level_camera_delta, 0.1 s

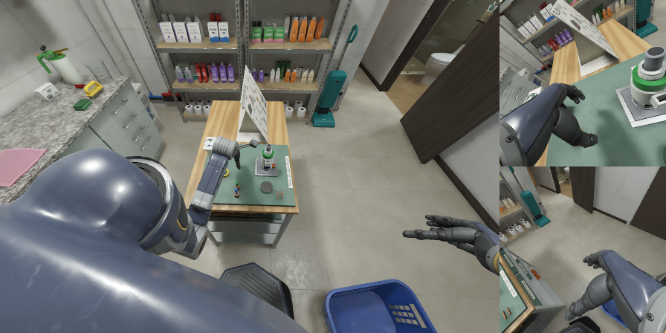R 427 427 127, -39 80 45, 90 23 37, 96, tips 15 -12 123, 21 106 124, 4 106 125, -13 107 122, -28 104 102. L -61 613 499, 14 99 2, 16 -1 -99, 76, tips 15 -1 124, 24 -92 125, 6 -92 125, -10 -41 65, -22 -40 58. Head 32 53. Camera 727, -1 80 60, 100 1 0

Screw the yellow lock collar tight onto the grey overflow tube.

R500500500 L455513493499501509500t500500500i500500500m500500500l500500501
